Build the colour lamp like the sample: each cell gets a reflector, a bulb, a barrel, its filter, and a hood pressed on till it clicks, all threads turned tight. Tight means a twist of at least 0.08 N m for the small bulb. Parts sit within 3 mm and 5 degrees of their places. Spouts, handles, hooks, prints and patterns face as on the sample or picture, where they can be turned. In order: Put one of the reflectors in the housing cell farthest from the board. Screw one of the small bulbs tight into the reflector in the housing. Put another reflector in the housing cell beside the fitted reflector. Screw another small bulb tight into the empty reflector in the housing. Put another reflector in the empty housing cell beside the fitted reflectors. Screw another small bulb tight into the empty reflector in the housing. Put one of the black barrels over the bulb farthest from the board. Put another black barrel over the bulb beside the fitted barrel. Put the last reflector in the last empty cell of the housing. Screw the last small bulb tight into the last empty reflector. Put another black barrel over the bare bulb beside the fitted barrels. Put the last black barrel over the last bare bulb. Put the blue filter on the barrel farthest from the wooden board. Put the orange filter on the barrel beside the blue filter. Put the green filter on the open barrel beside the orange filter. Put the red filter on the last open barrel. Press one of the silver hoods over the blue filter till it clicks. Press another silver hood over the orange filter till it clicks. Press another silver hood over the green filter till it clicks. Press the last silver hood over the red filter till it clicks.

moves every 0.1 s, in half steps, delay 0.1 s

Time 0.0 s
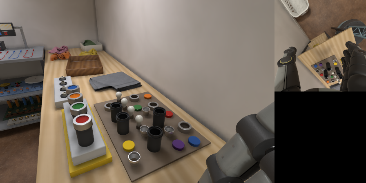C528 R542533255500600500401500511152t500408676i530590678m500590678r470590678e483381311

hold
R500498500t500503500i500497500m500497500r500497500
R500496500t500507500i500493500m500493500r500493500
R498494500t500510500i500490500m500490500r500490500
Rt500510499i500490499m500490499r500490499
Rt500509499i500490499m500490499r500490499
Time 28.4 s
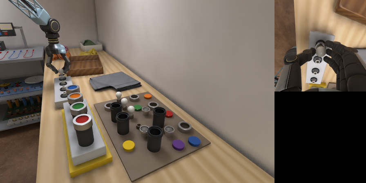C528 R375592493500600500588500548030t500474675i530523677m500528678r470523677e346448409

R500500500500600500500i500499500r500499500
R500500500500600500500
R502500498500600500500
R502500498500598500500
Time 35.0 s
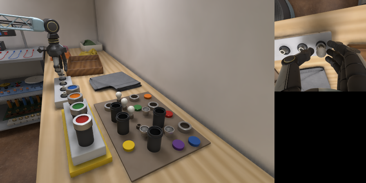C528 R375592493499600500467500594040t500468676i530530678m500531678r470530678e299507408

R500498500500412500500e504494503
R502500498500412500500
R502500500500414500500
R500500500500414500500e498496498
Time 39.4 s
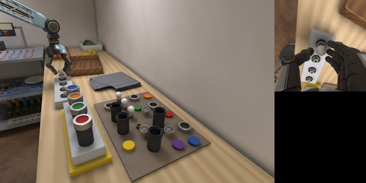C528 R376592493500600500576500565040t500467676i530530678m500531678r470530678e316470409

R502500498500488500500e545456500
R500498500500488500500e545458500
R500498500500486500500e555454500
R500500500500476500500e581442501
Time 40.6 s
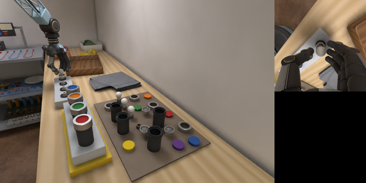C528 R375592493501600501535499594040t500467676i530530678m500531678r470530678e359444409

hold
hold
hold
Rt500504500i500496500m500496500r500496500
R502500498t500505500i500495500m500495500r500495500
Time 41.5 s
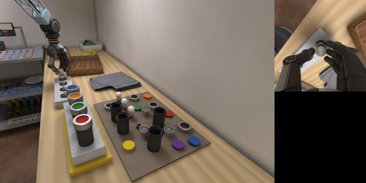C528 R376592493500600500537500593034t500472676i530525678m500529679r470525678e359444409

R498500500500564500500t500505498i500499499m500495498r500499499
R500502500500590502500
R498500500500602502500t500505499i500497500m500494499r500497500
R500500498500602500500m500494499
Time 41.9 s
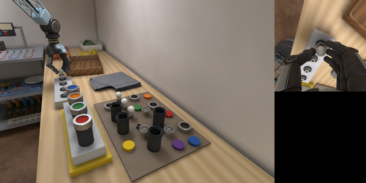C528 R375592493500600500572500569031t500475675i530524677m500529678r470524677e353445409

R500500498500602500500i500498500r500498500
R500500500500602500500t500505499i500498500m500493499r500498500e457518500
R500500500500602500500t500506499
R502500500500600500500
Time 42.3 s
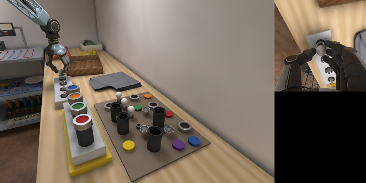C528 R375592493500600500600500503030t500475675i530522677m500528678r470521677e343449409

R502502500500600500500t500507498i500498500r500498500
R502502500500598500500t500506498i500499500r500499500
R502502498500598500500m500495499
R504502499498598500500t500504499i500501500m500496499r500501500
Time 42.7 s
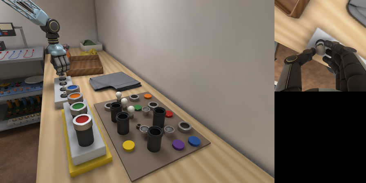C528 R375592493500600501577501437029t500474676i530520677m500527678r470520677e334453409

R504502499498598502500t500504499i500502500r500502500
R505504497500596500500t500504499m500497499
R505504495500594500500i500501500r500501500e457536500
R505504495498592500500t500507498i500499500r500499500
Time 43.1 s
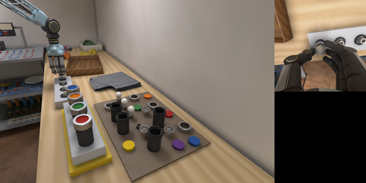C528 R375592494499600501519501402030t500473676i530521677m500526678r470521677e326459409

R505504497498592500500t500509498i500498500m500497500r500498500
R503504494498594500500t500510497
R503504494498592502500t500510497
R501504494500590502500t500508498
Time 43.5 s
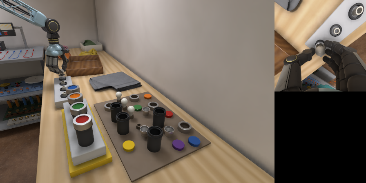C528 R376592494500600501454501411030t500473676i530520677m500526678r470520677e319466409

R501504494500590500500t500507498i500501500m500497499r500501500
R499504494498590500500t500505498m500497499
R499504494498588502500t500504499i500502500m500498499r500502500
R501504494500588502500
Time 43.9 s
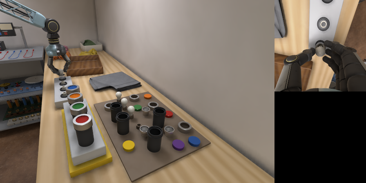C528 R376592494500600501410501457030t500473676i530520677m500526679r470520677e314472409

R499504494500590502500t500507498i500501500m500497499r500501500
R499504496498590502500t500508498i500498500m500495499r500498500
R498504498498588502500t500509498m500494499
R498504498500588500500t500508498
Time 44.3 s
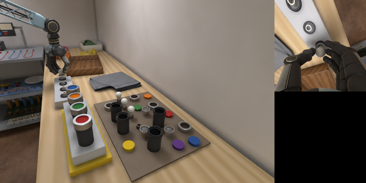C528 R376592493500600501402500519030t500474675i530521677m500528679r470521677e310477409

R498504498500590500500t500506498
R498504498500590502500t500504499i500501500m500494499r500501500
R498504498500588502500t500502499i500502500r500502500
R498504498500586500500m500495499
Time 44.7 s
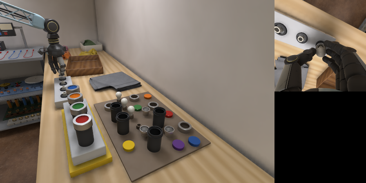C528 R376592493500600501433499574029t500475675i530519677m500528679r470519677e307482409

R500504498498586500500t500501500i500502501m500495499r500502501
R500504498498586502500
R502504498500586502500t500502499
R503504496500586500500e484532497
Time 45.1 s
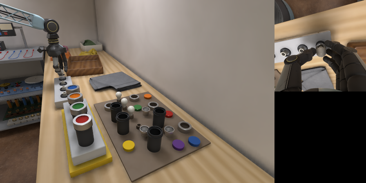C528 R375592493500600500488500599030t500475676i530522678m500529679r470522678e305486409

R503504496500586500500t500501500e484540499
R501504496500586500500
R503502496500564502500
R503504496498532502500
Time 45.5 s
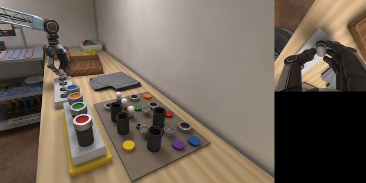C528 R375592493500600501548499588031t500475675i530522678m500530679r470522678e302492408

R503504496498508500500
Rt500500499
Rt500499500m500495499
Rt500499500m500497499
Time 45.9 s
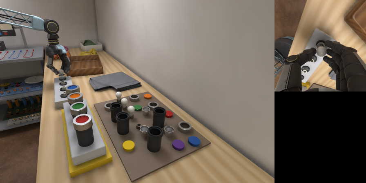C528 R375592493500600500560500580031t500475675i530522678m500530679r470522678e302493408

R502500498t500501500m500499500
Rt500500501i500501500m500501500r500501500
R502500498500498500500t500499500m500501500
R502500498500496500500i500502500m500501500r500502500
R500500500500492500500t500498500i500503500m500502500r500503500
R500500500500484500500t500495500i500506500m500505500r500506500
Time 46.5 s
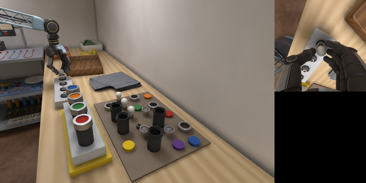C528 R376592493500600500559500581034t500474676i530523678m500531680r470523678e302493408

R500500500500472500500t500494500i500507500m500503499r500507500
R500500500500452500500i500505500m500500499r500505500
R500500500500430500500m500497499
R500500500500418500500m500497499
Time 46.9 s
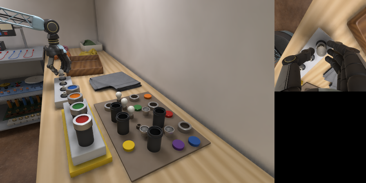C528 R375593493500600500541500591042t500469676i530530678m500534679r470530678e303492408

R502500500500414500500e506488501
R500500500500412500500
R500500500500412500500m500499500
R500498500500412500500
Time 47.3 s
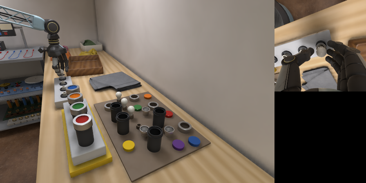C528 R376593493500600500482500598040t500468676i530531678m500531678r470530678e304489409

R500498500500412498500
R500498500500412498500
R500500498500414500500
R502500498500414500500
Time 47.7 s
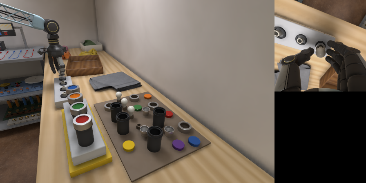C528 R375592493500600500427500568040t500467676i530531678m500531678r470530678e306484409

R502498500500412500500
R498498500500412500500
R500500500500414498500
R500500500500414498500e510482500
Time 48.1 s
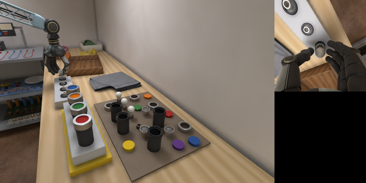C528 R376592493500600500401500513040t500467676i530531678m500531678r470530678e309480409

R502500500500412500500
R500500500500412500500
R502498500500412500500
R498498500500412500500
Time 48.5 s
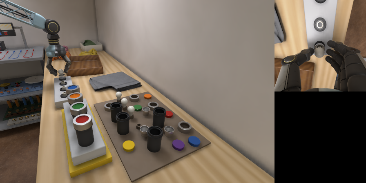C528 R376593493500600500412500452040t500467676i530531678m500531678r470531678e312475409

R500500500500410500500
R500500500500410498500
R500500500500410498500
R500498500500408500500
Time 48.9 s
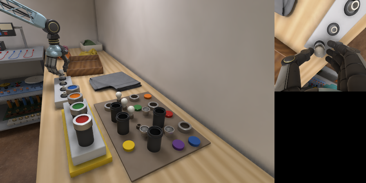C528 R376593493500600500458500409040t500467676i530531678m500531678r470531678e316470409

R500500498500408500500e536462501
R502498500500410500500
R498498500500408500500
R500498500500406500500
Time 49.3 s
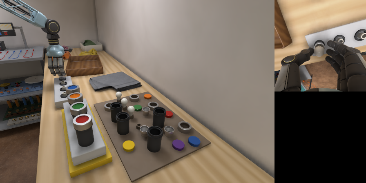C528 R376593493500600500522500402040t500467676i530531678m500531678r470531678e323463410

R500500500500406500500
R502498500500406500500
R500500500500404500500
R500498500500402500500
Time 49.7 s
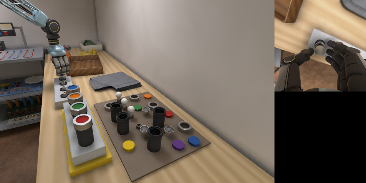C528 R376593493500600500578500438040t500467676i530531678m500531678r470531678e330457410

R500498500502402500500
R500500500500402500500
R502500498500402500500
R500500500500400500500
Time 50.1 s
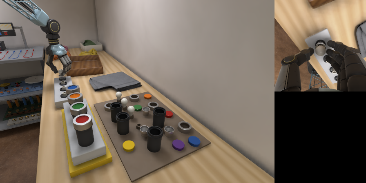C528 R376593493500600500600500503040t500467676i530531678m500531678r470531678e338452410

R500498500500400500500
R500498500500400500500
R500500500500400500500
R500498500500424500500
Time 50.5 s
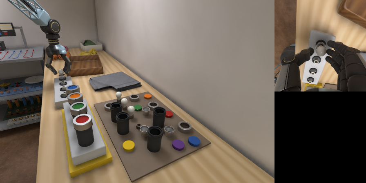C528 R376593493500600500573500568040t500467676i530531678m500531678r470531678e347448410

R500500498500462500500
R500500500
hold
Ri500499500r500499500
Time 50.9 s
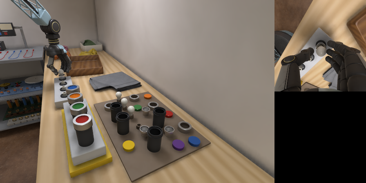C528 R376593493500600500545500589040t500467676i530531678m500531678r470531678e352446410

R500500498t500504500i500495500m500496500r500496500
R499500496500502500500t500507500i500492500m500493500r500492500
R499500496500504500500t500510500i500490500m500499500r500490500
R498500498500506500500t500511500i500494500m500500499r500494500
R498500498500516500500t500505500i500494499m500500499r500494499
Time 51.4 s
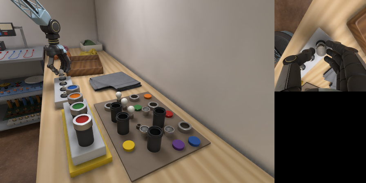C528 R376593493500600500547500588034t500473676i530524678m500530679r470524678e352446410

R498500498500528500500t500500499i500499500m500497500r500499500
R500500500500552500500t500506498i500496499m500492499r500496499
R500500502500578500500t500513495i500493498m500488498r500493498
R498500502500596500500t500517493i500491496m500486496r500491496
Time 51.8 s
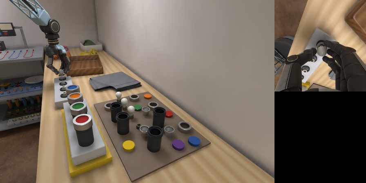C528 R375593493500600500564500577031t500477675i530519678m500531679r470519678e349447409

R500500502500602500500
R502500502500602500500t500517494i500495499m500485496r500495499
R504500501500600500500t500516494m500484496
R504500501500598500500
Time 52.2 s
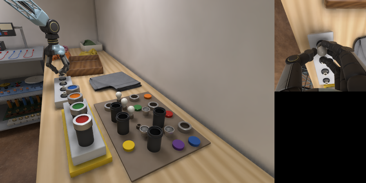C528 R374593493500600500598500517028t500479675i530510675m500531679r470511675e339451410

R506500499500598500500
R507500497500598500500t500517494i500499500m500483496r500499500
R507502497500596500500t500517493
R507502495500594500500m500484496
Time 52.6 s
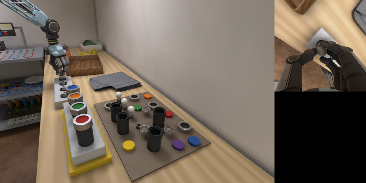C528 R374593494500600501586500450028t500479675i530509675m500531679r470509675e330457410

R507502495498594502500t500518493e457538500
R505502493498594502500m500485496
R505502493498594500500
R506502491498594500500
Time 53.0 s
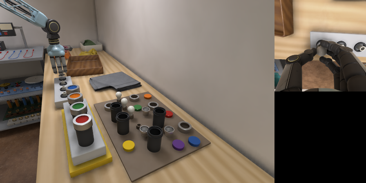C528 R375593495499600501536501407028t500478676i530508675m500530679r470508675e323464410

R506502491498594500500
R504502491498592500500
R504504489498590502500
R504504489498590502500m500486496
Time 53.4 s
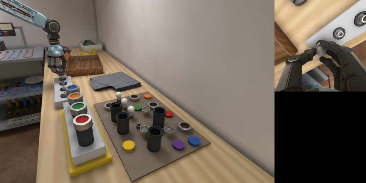C528 R376593495500600501471501404028t500477676i530508675m500529679r470508675e317470410

R502504488498590502500
R500504488498590500500
R500504488498590502500
R500504488498590502500
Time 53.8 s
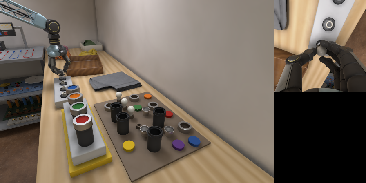C528 R376593495500600501419501441028t500478676i530508675m500529679r470508675e313475410

R498504487498588502500
R496504487498588502500
R496504487498590502500
R496504489498590502500
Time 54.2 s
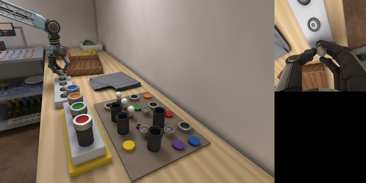C528 R377593494501600501400501501028t500478676i530508675m500530679r470508675e309480409

R494504491500588502500
R494504491500588502500
R493502493500588502500
R493504495500586502500
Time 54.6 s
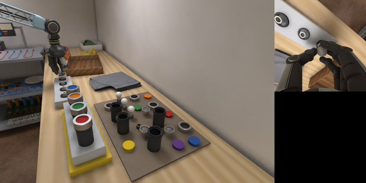C528 R377593493501600501421500561028t500480675i530508675m500531679r470508675e306484409

R492504497500586502500t500516493m500482495
R492502497500586502500
R492504499500586502500
R494504499500584502500
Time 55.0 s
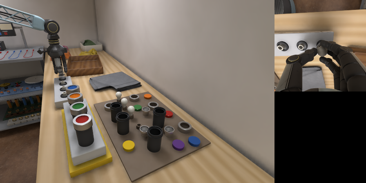C528 R376593492500600501471500596028t500480675i530508675m500532679r470508675e304488408

R494502501500584502500e490522498
R496502501500582502500e488528498
R496504501500568500500e486534497
R498504502500550500500
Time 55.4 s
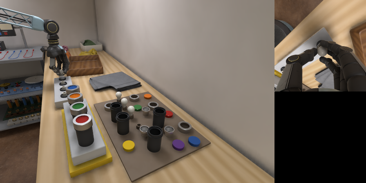C528 R375593492500600500530500595028t500480675i530508675m500532679r470508675e302492408

R497502504500542502500
R502500500500494500500
hold
hold
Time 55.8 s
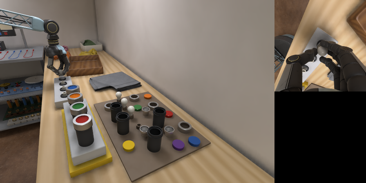C528 R375593492500600500551500586028t500481675i530508675m500532679r470508675e301495408

Rt500515494i500499499m500480494r500499499
hold
R500500502500500500500
R500500502500510500500
R500500502500522500500
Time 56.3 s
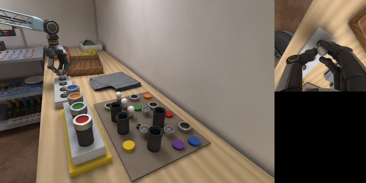C528 R375593492500600500547500588027t500481675i530507674m500532679r470507674e301495408

R500500500502522500500
R502500500502518500500
R504502501500514500500e494530501
R506502501500514500500e480578496
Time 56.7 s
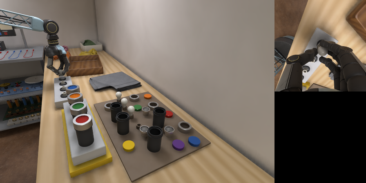C528 R375593492500600500559500580027t500481675i530506674m500532679r470507674e301495408

R502502500500512498500e478608496
R500500502i500502501m500479494e483582493
R500500502500504500500e494534497
Re500506500
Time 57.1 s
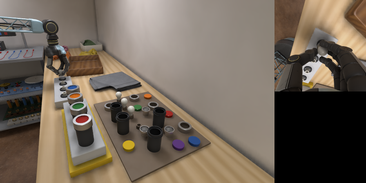C528 R375593492501600500564500577027t500481674i530506673m500532679r470507674e297511407

hold
Rt500511496m500483495
Rt500504498i500501500m500493498
Rt500499500m500501500
R502498500r500501500
Ri500502500r500502500
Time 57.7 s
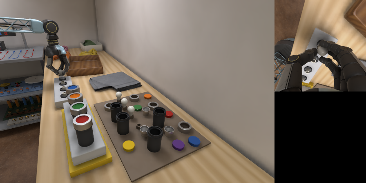C528 R375593492500600500565500576030t500480675i530506673m500534679r470507674e297512407

R502500500t500499500m500501500
Rt500498500i500504501m500502500r500503501
Rt500493500i500512502m500506499r500510501
Rt500487500i500523504m500507499r500518503
Rt500485500i500531503m500509499r500521503
